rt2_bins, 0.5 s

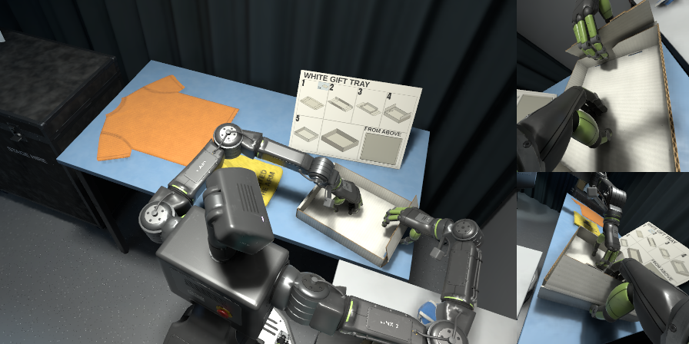R 414 -367 860, 3 30 -95, 31 91 29, 55, tips 16 12 125, 21 82 126, 4 82 125, -12 83 122, -27 85 109. L 443 -198 817, 1 0 -100, -46 89 0, 33, tips 11 -22 124, 21 -69 125, 4 -70 125, -12 -72 121, -28 -74 110. Base. Camera -324 -269 1892, 56 29 -78, 48 -88 1

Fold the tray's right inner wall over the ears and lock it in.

0 124 98 142 130 124 128 117 128 127 128 128 128 128 128 128 128 128 128 128 128 128 128 128 128 128 128 128 128 209 128 126 128 128 128 128 128 128 128 128 128 128 128 128 128 128 128 128
